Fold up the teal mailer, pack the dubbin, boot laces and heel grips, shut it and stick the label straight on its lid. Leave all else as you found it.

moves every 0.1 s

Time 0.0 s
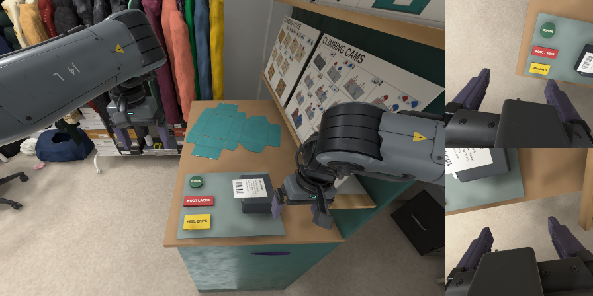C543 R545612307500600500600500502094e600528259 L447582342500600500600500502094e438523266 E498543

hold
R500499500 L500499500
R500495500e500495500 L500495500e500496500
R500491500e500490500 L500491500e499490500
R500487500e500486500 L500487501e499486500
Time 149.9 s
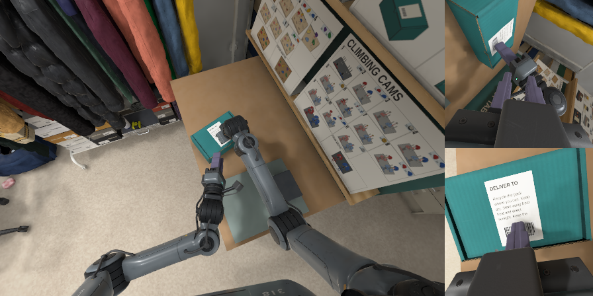C569 R500695338482595525581500558000e546646242 L494665306510532594474409534026e419647213 E491569

R501507498
R500505499
R500500500
R500492502500500499512
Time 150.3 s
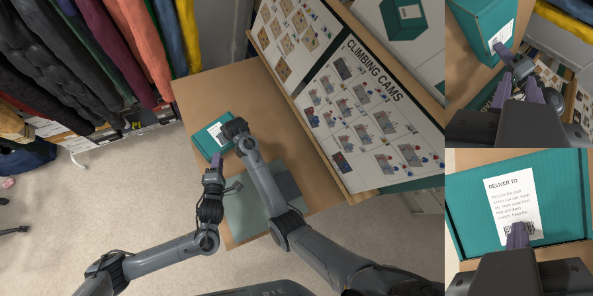C569 R500695338482595525582500558000e546646241 L494665306510532594475409534026e419647213 E491569

R502469507
R506447512500500500540
R512441519
R515446523
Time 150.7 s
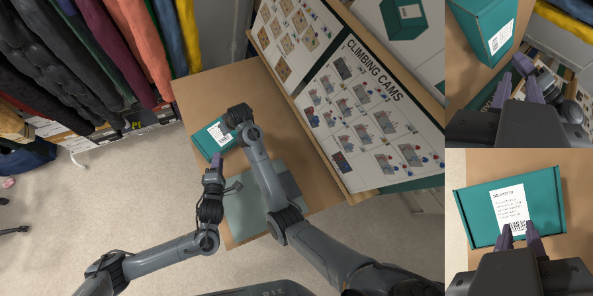C569 R503676343482595525582500558032e544644247 L494665306510532594474409534026e419647213 E491569

R511467516
hold
hold
hold
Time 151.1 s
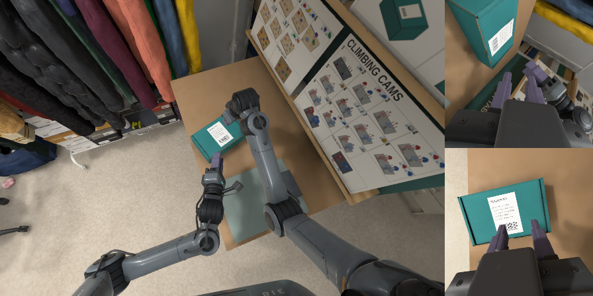C569 R506668347482595525581500558040e542641251 L494665306510532594475409534026e419647213 E491569

hold
R500500500
hold
hold
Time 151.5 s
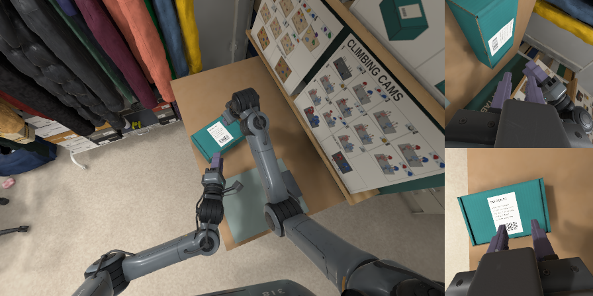C569 R506668347482595525581500558040e543641251 L494665306510532594474409534026e419647213 E491569

hold
hold
hold
hold
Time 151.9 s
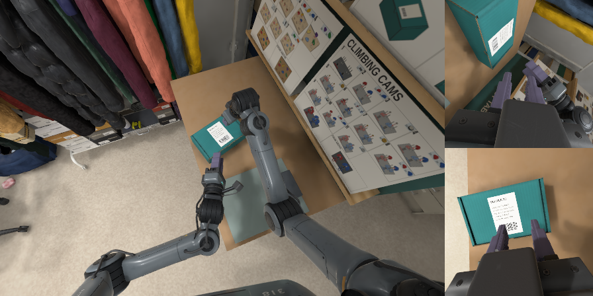C569 R506668347482595525581500558040e543641251 L494665306510532594474409534026e419647213 E491569

done
